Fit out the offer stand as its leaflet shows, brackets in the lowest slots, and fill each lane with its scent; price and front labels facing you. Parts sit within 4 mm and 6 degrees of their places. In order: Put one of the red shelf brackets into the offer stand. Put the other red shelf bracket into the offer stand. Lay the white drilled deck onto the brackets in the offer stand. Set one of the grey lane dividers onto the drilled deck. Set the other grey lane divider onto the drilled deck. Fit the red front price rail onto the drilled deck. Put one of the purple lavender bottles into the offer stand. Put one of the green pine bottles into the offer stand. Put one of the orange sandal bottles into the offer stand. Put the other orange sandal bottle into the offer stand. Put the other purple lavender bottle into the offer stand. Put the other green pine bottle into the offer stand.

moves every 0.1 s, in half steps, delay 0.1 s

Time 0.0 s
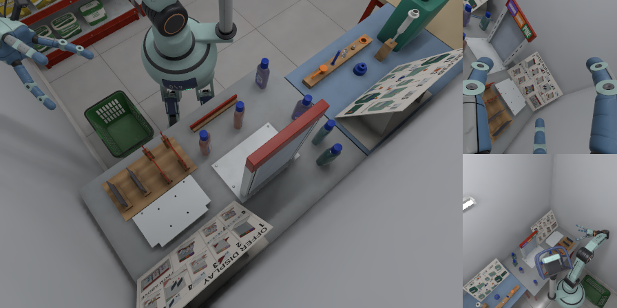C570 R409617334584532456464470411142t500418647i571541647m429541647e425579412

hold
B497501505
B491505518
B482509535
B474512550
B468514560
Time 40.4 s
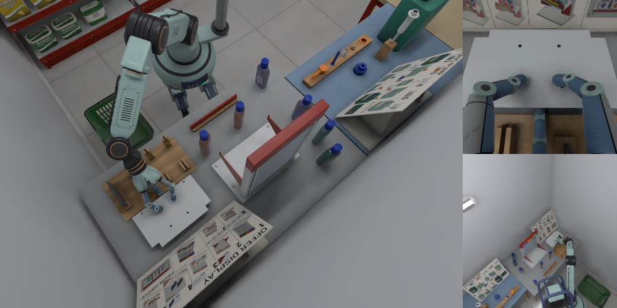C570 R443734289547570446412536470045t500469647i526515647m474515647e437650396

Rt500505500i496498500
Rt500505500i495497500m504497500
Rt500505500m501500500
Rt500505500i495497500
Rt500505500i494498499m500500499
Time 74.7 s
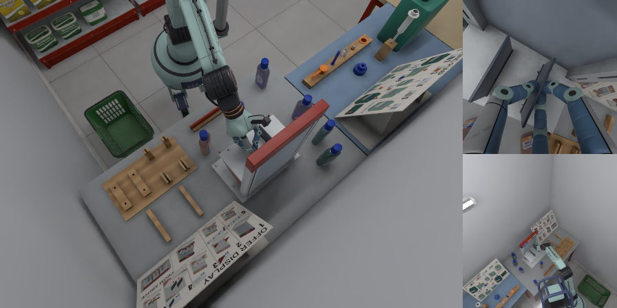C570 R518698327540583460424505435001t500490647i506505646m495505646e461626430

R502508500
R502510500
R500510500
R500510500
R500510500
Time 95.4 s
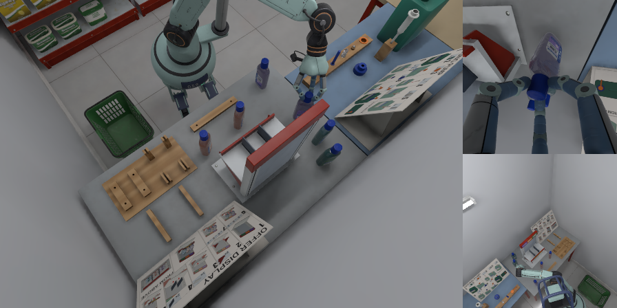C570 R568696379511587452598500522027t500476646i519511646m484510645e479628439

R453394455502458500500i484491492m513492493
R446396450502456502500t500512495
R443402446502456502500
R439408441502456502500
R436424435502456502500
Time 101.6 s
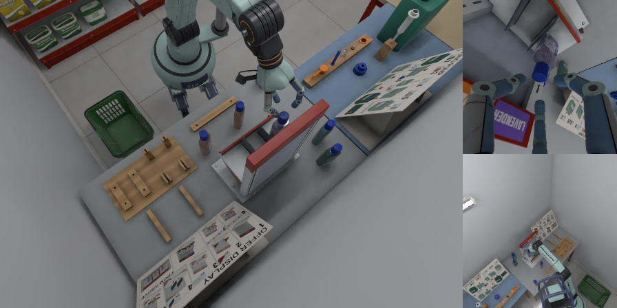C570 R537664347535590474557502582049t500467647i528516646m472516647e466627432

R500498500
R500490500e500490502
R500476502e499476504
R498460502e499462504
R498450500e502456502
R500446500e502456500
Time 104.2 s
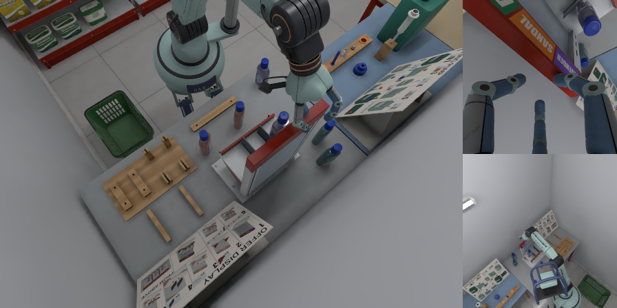C570 R551640320535590474557502582049t500467647i528516646m472516647e481602407

B511501500
hold
hold
hold
hold
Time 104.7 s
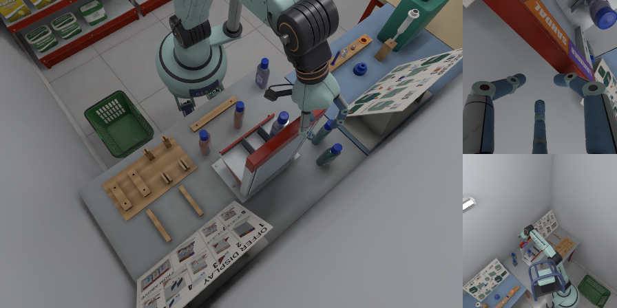C570 R552639319535590474557502582049t500467647i528516646m472516647e482602405

hold
hold
R511496506500502500500t500499500i502501500m499501500
R527496510500506500500
R546498518502514500500
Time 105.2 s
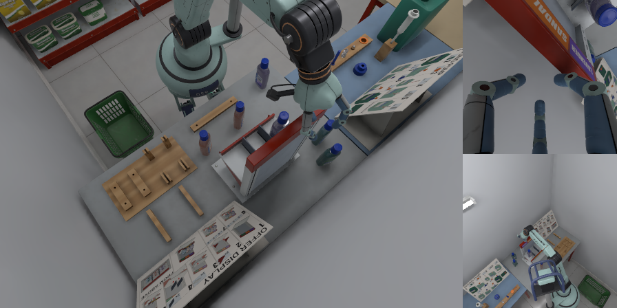C570 R555639320534590474559502581050t500467647i529517646m471517647e484603404

R563500526502520498500
R578512532502528498500
R586526535501534496500
R586548537501536496500
R578566538501538496500
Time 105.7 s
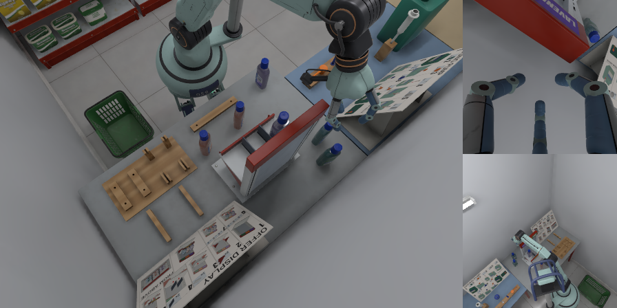C570 R575644328527590467578499562052t500466647i530517646m471517647e494606405

R566582535501538494500
R554592533501538492500
R540602531499538492500
R529604528497538492500
R519606525497536492500
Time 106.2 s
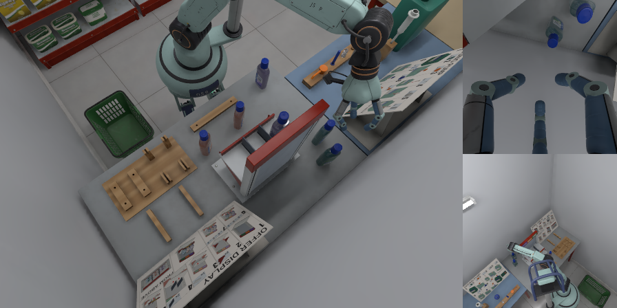C570 R589670337519589458595494530052t500466647i530517646m471517647e501609407

R512604520499536492500
R504594513499532492500
R501576506497526494500
R500554502499518494500
R500536498499512496500
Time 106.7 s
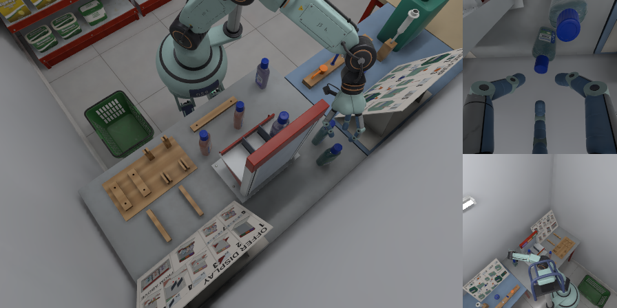C570 R590693340513587452599488505052t500466647i530517646m471517647e507612406

R498518498
hold
hold
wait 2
R502506496
R503512494
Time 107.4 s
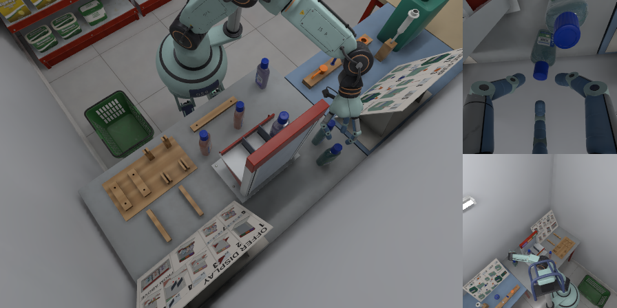C570 R590695340512586451599487502052t500466647i530517646m471517647e508613406

R503520490
R506528489
R506534485
R506536483502500500500t500504500i496498500m503498500
R506534485
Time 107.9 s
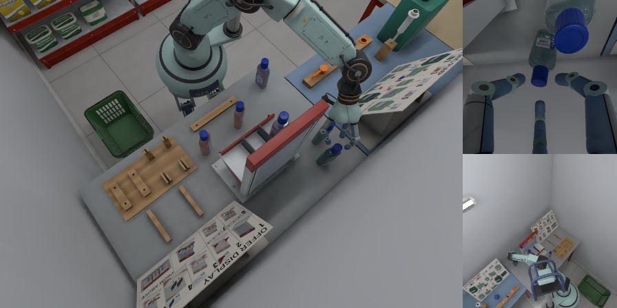C570 R591702336512587451599487502052t500466647i530517646m471517647e512617403

R506528487t500501500i499499500m501499500
R503518490t500505499i495497499m506496499
R501510494t500501500i499499500m501499500
R500506498
hold
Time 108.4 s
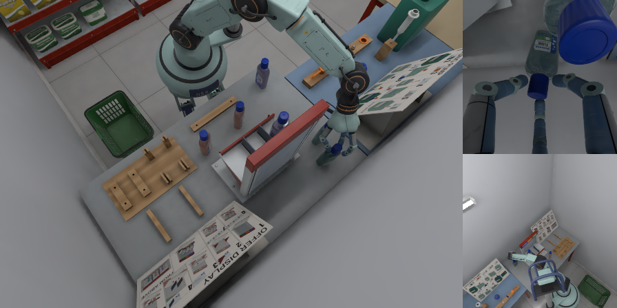C570 R592708334512587452599487502041t500472647i525515646m476514646e514620401

hold
Rt500506500i496497500m505497500
Rt500511500i490494500m510494500
Rt500511500
Rt500502499i497499499m503498499
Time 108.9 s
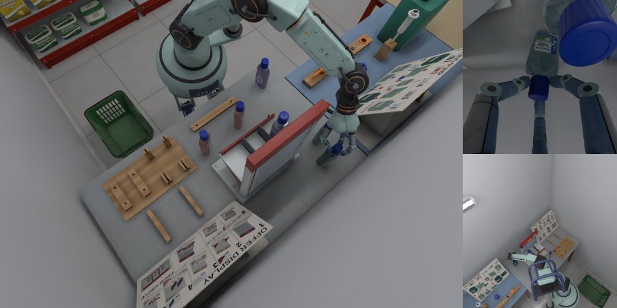C570 R592708334512587452599487502029t500478648i520512647m481511647e514620401

Rt500505496i493496495m507496495
Rt500510494i487492492m513493492
Rt500511494m513493492
Rm511494494
hold
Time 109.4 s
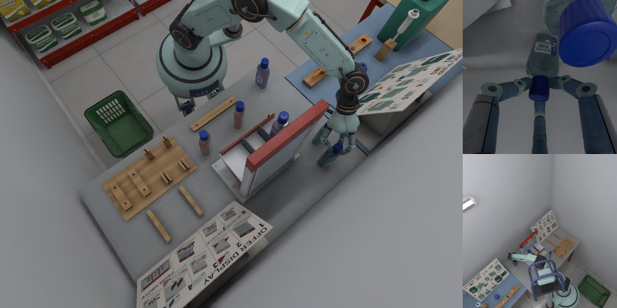C570 R592708334512587452599487502027t500478645i520511645m483510645e514620401

hold
hold
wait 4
R498486502
R498472502i488491493m509494495
R496450503500498500500
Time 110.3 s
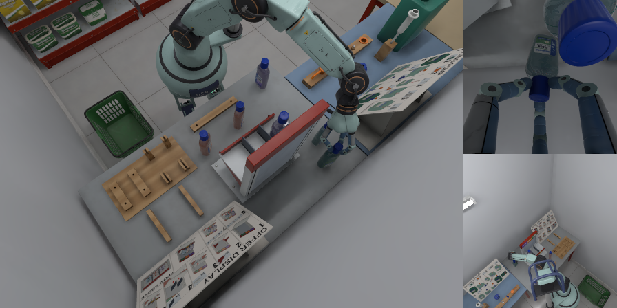C570 R592707334512587452599487502026t500478645i520511645m483510645e513619402

R493428507500496500500
R486404514502496500500
R477392521502494500500
R468388530502492500500
R461390539504492502500
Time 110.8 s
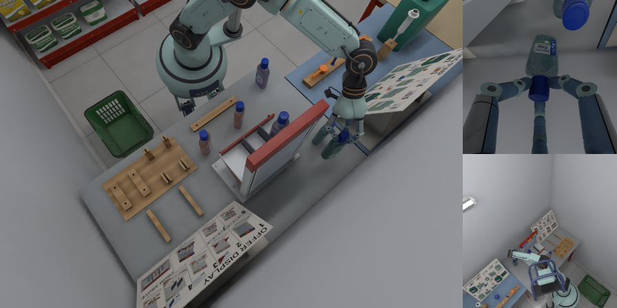C570 R588683337515587453599487507026t500478645i520510645m483510644e502609408

R451392548504492502500
R445396551504492501500
R435404552504492501500m508495497
R429410549504492502500
R422412542504492502500
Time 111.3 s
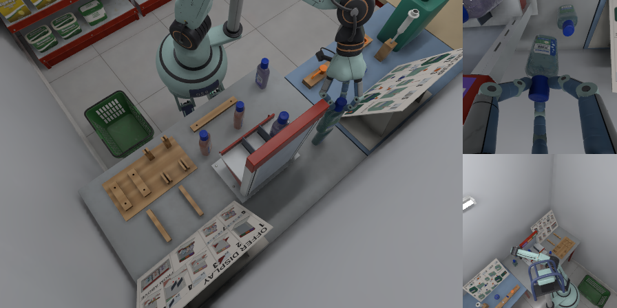C570 R574656350518588457598487514027t500478645i520510645m483510645e483598418

R413416533504492502500
R403426516504492502500
R399436499504492502500
R396452478504492502500
R392466460504490502500
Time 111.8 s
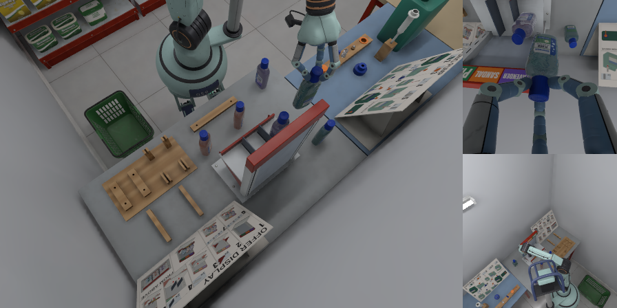C570 R549636355520590461597488522027t500478645i520511645m482510645e463593428

R394486444504492502500
R400504435502492502500
R411526428502492502500
R421544423502492502500i489491494m508494496
R435564423501492504500
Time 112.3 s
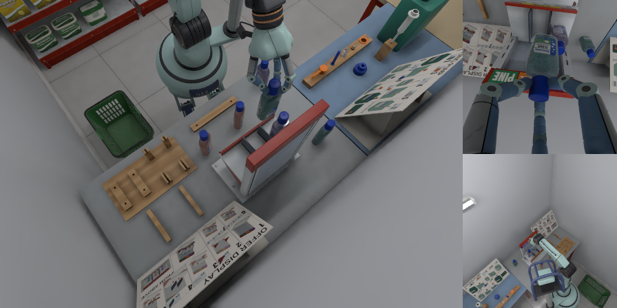C570 R522637338523591465595487530027t500478645i520510645m482510645e463593433

R451578429501492504500
R469580442502494502500
R482574455502496502500
R492558471500496502500
R498540484
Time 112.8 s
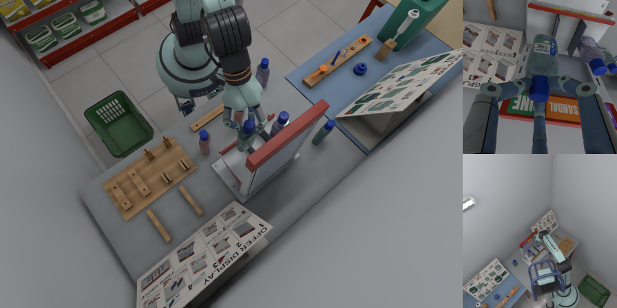C570 R512656322523592469593489536027t500478645i520510645m483509645e468594423

R501520494
hold
hold
Ri488491493
hold
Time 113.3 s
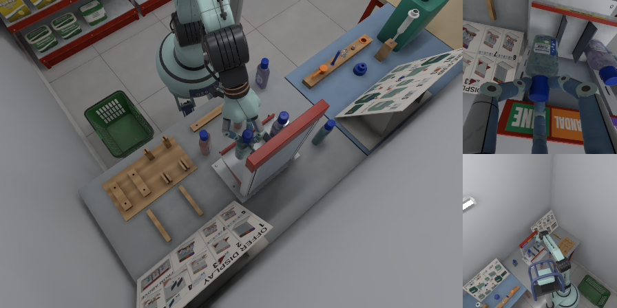C570 R512660321523592469592489537027t500478645i520510645m483509645e469594422

hold
R500502500
R500506500498500498500
R500512500497502496500
R498520502495502495500
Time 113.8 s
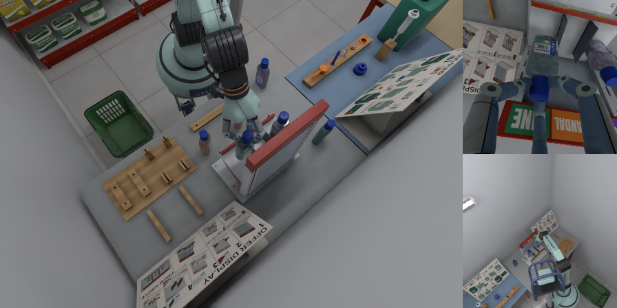C570 R512662321525591467592488536027t500478645i520510645m483509645e468594423

R500530502495500495500
R500538500497500496500
R500540500
R500536500
R500524502i488490493m507495497
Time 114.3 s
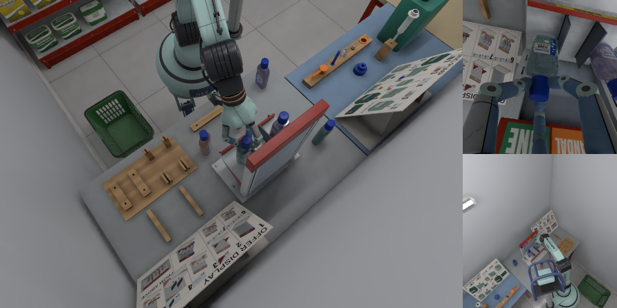C570 R512672321527590465592486536027t500478645i520510645m482509645e468594423

R500516502
R500508502
R500502500
hold
hold
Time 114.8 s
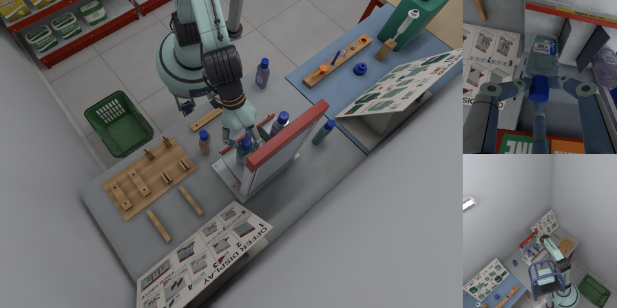C570 R512674321527590465592486536027t500478645i520510645m482509645e469594423

R500502500498502500500
R502506498
R502508498500502502500
R500508500
hold
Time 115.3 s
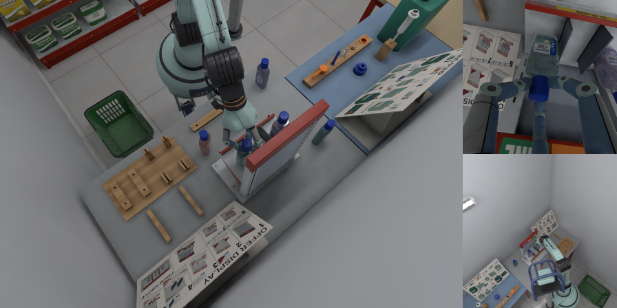C570 R512676320526590464593487535027t500478645i520510645m482509645e469595422

hold
hold
R500500500t501511495m506494497
hold
hold
